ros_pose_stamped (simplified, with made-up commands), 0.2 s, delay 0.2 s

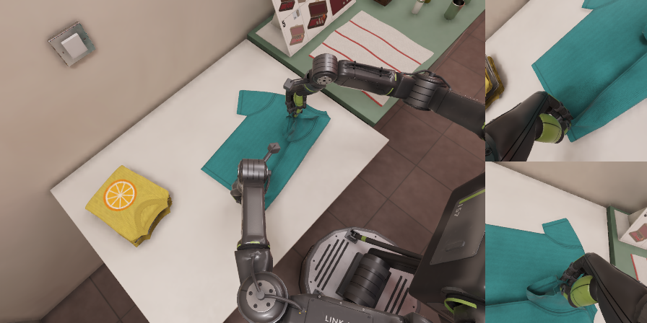R 562 -213 78, -25 32 -91, 83 -41 -37, 0, tips 15 45 121, 21 58 125, 4 57 124, -12 53 122, -28 55 109. L 509 87 38, -50 2 -87, -87 3 50, 0, tips 15 -50 120, 22 -57 126, 3 -54 125, -12 -49 122, -27 -51 109. Base. Camera 349 332 942, 27 -32 -91, -82 -57 -4
right_pose: {position: {x: 0.5620, y: -0.2128, z: 0.0780}, orientation: {x: -0.839, y: -0.504, z: 0.026, w: 0.205}}
right_gripper: {position: 0.0000}
right_thumb: {thumb_x: 0.0153, thumb_y: 0.0446, thumb_z: 0.1214}
right_index: {index_x: 0.0209, index_y: 0.0582, index_z: 0.1250}
right_middle: {middle_x: 0.0037, middle_y: 0.0570, middle_z: 0.1242}
right_ring: {ring_x: -0.0125, ring_y: 0.0532, ring_z: 0.1217}
right_little: {little_x: -0.0280, little_y: 0.0549, little_z: 0.1092}
left_pose: {position: {x: 0.5092, y: 0.0874, z: 0.0379}, orientation: {x: 0.672, y: -0.695, z: -0.185, w: 0.179}}
left_gripper: {position: 0.0000}
left_thumb: {thumb_x: 0.0155, thumb_y: -0.0496, thumb_z: 0.1204}
left_index: {index_x: 0.0218, index_y: -0.0570, index_z: 0.1259}
left_middle: {middle_x: 0.0031, middle_y: -0.0536, middle_z: 0.1251}
left_ring: {ring_x: -0.0122, ring_y: -0.0487, ring_z: 0.1218}
left_little: {little_x: -0.0272, little_y: -0.0511, little_z: 0.1094}
base: {forward: 0.0000, left: 0.0000, turn_left: 0.000}

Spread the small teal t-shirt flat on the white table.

right_pose: {position: {x: 0.5751, y: -0.2125, z: 0.0590}, orientation: {x: -0.873, y: -0.449, z: 0.051, w: 0.183}}
right_thumb: {thumb_x: 0.0168, thumb_y: 0.0521, thumb_z: 0.1183}
right_index: {index_x: 0.0203, index_y: 0.0498, index_z: 0.1220}
right_middle: {middle_x: 0.0041, middle_y: 0.0547, middle_z: 0.1235}
right_ring: {ring_x: -0.0125, ring_y: 0.0539, ring_z: 0.1216}
left_pose: {position: {x: 0.5139, y: 0.0878, z: 0.0310}, orientation: {x: 0.667, y: -0.690, z: -0.201, w: 0.194}}
left_thumb: {thumb_x: 0.0201, thumb_y: -0.0760, thumb_z: 0.1040}
left_index: {index_x: 0.0193, index_y: -0.0341, index_z: 0.1155}
left_middle: {middle_x: 0.0047, middle_y: -0.0437, middle_z: 0.1196}
left_ring: {ring_x: -0.0122, ring_y: -0.0491, ring_z: 0.1218}
left_little: {little_x: -0.0271, little_y: -0.0511, little_z: 0.1094}
